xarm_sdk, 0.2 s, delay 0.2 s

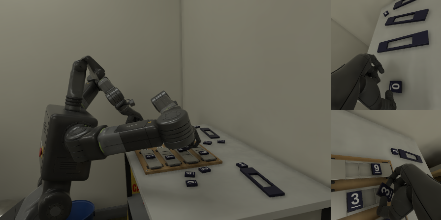R 484 -231 48, -1 1 -100, 64 -76 -2, 15, tips 17 26 107, 17 66 108, 6 45 63, -10 43 56, -22 42 51. L 399 144 49, 0 -1 -100, -93 -37 1, 27, tips 17 -18 107, 16 -76 108, 6 -43 74, -10 -40 66, -21 -39 59. Base. Camera -46 -1084 404, 45 88 -19, 89 -46 -3
right.set_servo_cartesian([484.1, -230.5, 47.8, -179.1, 0.4, 40.1])
right.set_gripper_position(131)
right.move_thumb(17.5, 25.7, 107.0)
right.move_index(17.3, 66.2, 107.9)
right.move_middle(6.5, 44.9, 62.9)
right.move_ring(-10.1, 42.6, 56.0)
right.move_little(-21.7, 41.7, 51.3)
left.set_servo_cartesian([399.3, 144.0, 48.9, 179.7, -0.8, -68.5])
left.set_gripper_position(238)
left.move_thumb(16.7, -17.7, 106.8)
left.move_index(16.4, -75.8, 108.1)
left.move_middle(6.2, -43.4, 73.8)
left.move_ring(-9.8, -40.3, 65.8)
left.move_little(-21.4, -39.3, 59.4)
base.move(0.0, 0.0, 0.0)

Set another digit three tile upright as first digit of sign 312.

right.set_servo_cartesian([550.9, -191.8, 44.2, -179.9, 0.3, -2.2])
right.set_gripper_position(0)
right.move_thumb(18.0, 36.4, 102.7)
right.move_index(19.6, 55.2, 103.2)
right.move_middle(6.5, 44.4, 62.7)
right.move_ring(-10.3, 42.6, 55.9)
right.move_little(-21.2, 41.2, 51.7)
left.set_servo_cartesian([417.1, 250.5, 37.2, 179.9, -0.1, -26.9])
left.set_gripper_position(239)
left.move_thumb(16.6, -18.1, 106.9)
left.move_index(16.5, -75.9, 108.0)
left.move_middle(6.2, -43.4, 73.9)
left.move_ring(-9.9, -40.3, 65.4)
left.move_little(-21.0, -39.3, 59.5)
base.move(-0.1, 0.1, 0.0)
